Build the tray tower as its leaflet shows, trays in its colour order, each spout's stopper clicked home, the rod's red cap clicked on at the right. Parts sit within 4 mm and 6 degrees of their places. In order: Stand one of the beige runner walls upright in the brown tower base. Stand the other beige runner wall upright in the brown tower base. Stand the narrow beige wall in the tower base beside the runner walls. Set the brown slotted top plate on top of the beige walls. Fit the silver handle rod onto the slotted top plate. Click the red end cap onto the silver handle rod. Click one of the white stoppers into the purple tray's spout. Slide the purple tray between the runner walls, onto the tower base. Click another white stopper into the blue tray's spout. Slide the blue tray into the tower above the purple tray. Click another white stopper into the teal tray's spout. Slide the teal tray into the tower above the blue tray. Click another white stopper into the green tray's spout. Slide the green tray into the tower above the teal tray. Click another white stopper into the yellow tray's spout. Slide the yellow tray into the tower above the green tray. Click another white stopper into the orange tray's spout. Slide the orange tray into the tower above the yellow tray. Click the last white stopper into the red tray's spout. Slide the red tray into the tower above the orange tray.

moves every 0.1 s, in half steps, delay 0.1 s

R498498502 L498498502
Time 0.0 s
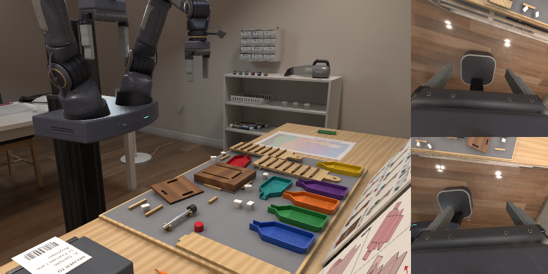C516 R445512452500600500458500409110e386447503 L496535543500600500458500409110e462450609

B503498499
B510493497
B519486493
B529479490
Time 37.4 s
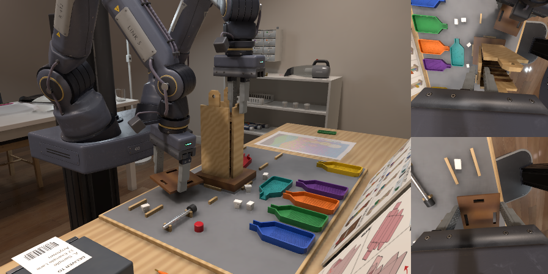C516 R483579425490599512432484572082e444457430 L523544441500600499419500558023e504459513

R504418483500460492500
R505420485500460492500
R505420485501462494500
R505420485501462494500
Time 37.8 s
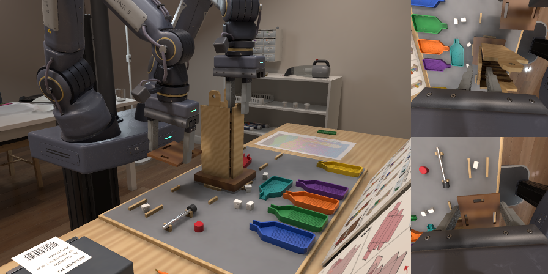C516 R484562421492599509414489549082e432451432 L523544441500600499418500558026e504459513

R505420485499462494500
R507420486499460494500
R510424488501460494500 L498490502
R513434495501462494500 L498454502
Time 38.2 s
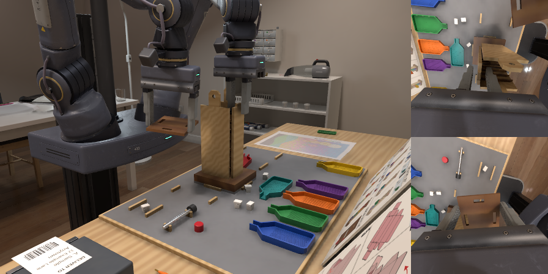C516 R485545418494600507403493523082e423449434 L523544441500600499418500558026e504459513

R519442502500462492500 L502418508500500500508
R525452513500460492500 L513412534
R528460518501460494500 L526430564
R534468527501460494500 L537452586
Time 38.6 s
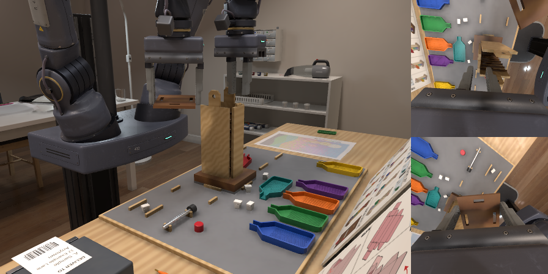C516 R489533417498600507400498495082e419448435 L524531443500600499419500558027e502456518

R537476531500462492500 L539470596e495472573
R542484536500462492500 L539484598
R543488540501462494500 L539492598
R548492545501462494500 L540512594
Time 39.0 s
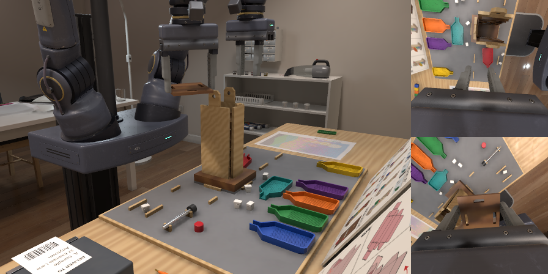C516 R497527423501600507406503466082e422448435 L532524462499600499418500558034e502450534

R548492545500462492500 L536526584
R548494545500460492500 L521522553502500500500
R547494545500462492500 L504506520
R547494545500462492500
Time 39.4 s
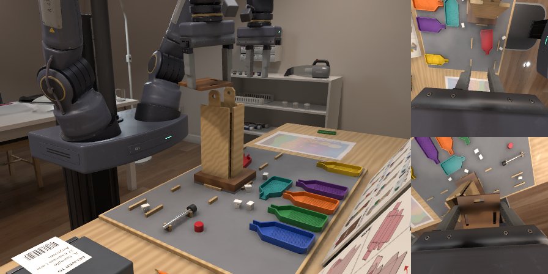C516 R507526432504600508420508441082e429449434 L539527479499600499418500558034e501448545

R546496543500462492500
R537506537501468494500
R526516527499478496500
R514514516500488498500
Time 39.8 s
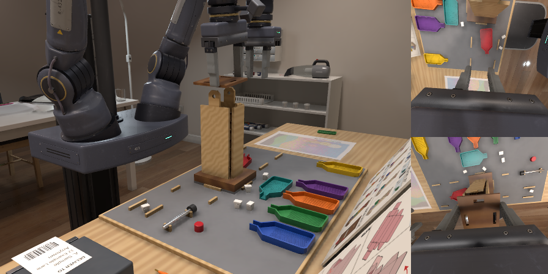C516 R517526441506599509438511422082e436451435 L539527479500600500418500558034e501448545

hold
hold
hold
hold
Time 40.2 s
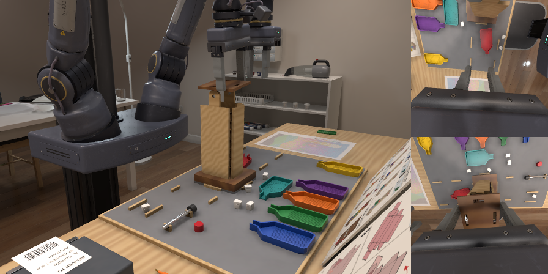C516 R519528443507599510443512419082e439452435 L539527479500600500418500558034e501448545

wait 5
R498498498500500498500
R497498497
R498500498
R498502502
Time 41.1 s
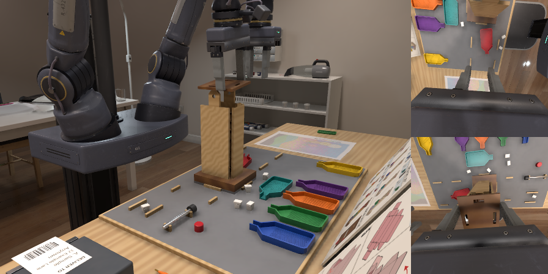C516 R519528443507599509443512419082e438452435 L539527479500600500418500558034e501448545

R499504504
R501504504
R500504502502498500500
R498504500
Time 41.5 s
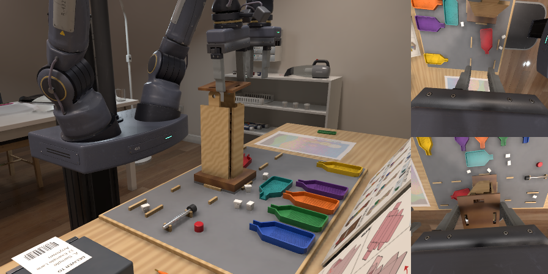C516 R519529443507599509443512419082e438452435 L539527479500600500418500558034e501448545

hold
R497502503
R498500502
hold
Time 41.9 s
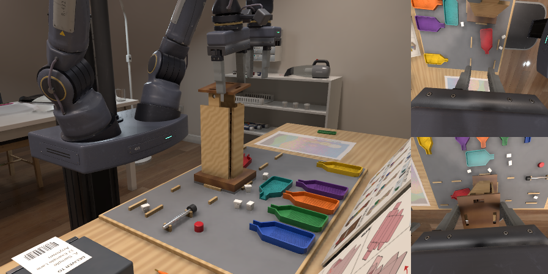C516 R519530443507599510444513418082e439452434 L539527479500600500418500558034e501448545

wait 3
R498500500
R498502502498502500500
R498504502
R501504504
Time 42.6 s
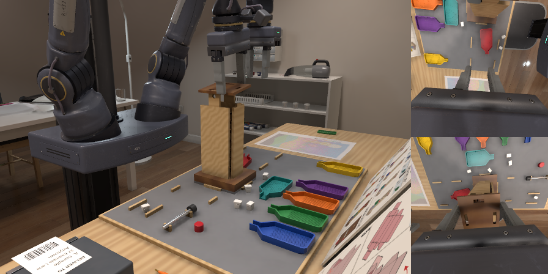C516 R519530443507599510443512419082e439452434 L539527479500600500418500558034e501448545

R500504502
R498504502
hold
hold
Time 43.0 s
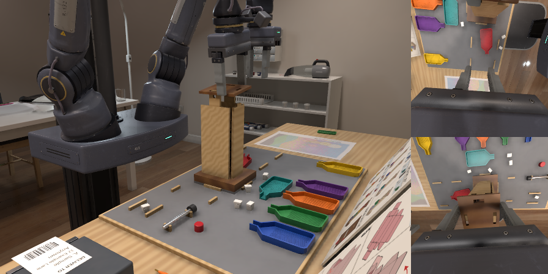C516 R519531444507599510443512419082e439452434 L539527479500600500418500558034e501448545

R498496500
R498492500e499504494
R498492500
L498498500
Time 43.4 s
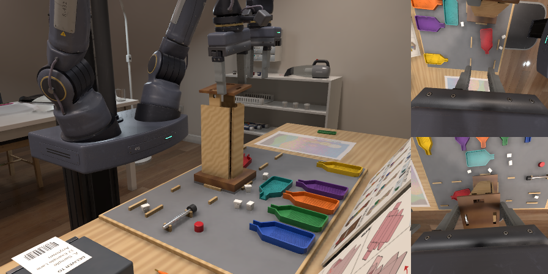C516 R520530443507599510443512419082e439453434 L539527479500600500418500558034e501448545

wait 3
R498498500
R496498499
hold
R498502500
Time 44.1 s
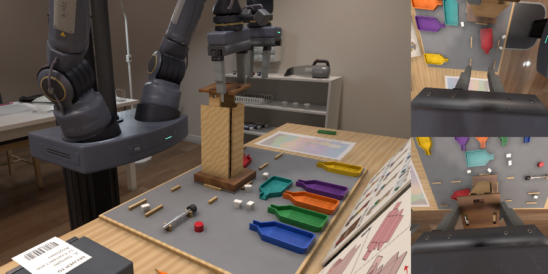C516 R519530443507599509443512419082e439453434 L539527479500600500418500558034e501448545

R500504502
R501504504
R499504504
R498504502
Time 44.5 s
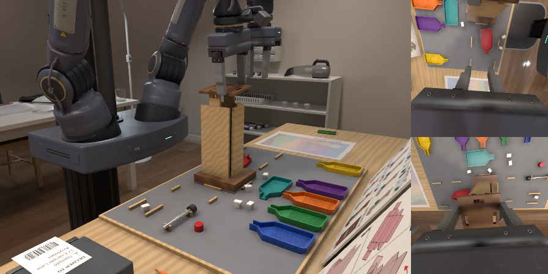C516 R520531443507599510443512419082e439453434 L539527479500600500418500558034e501448545

hold
hold
hold
R498508500495500503500
R498518500489500506500
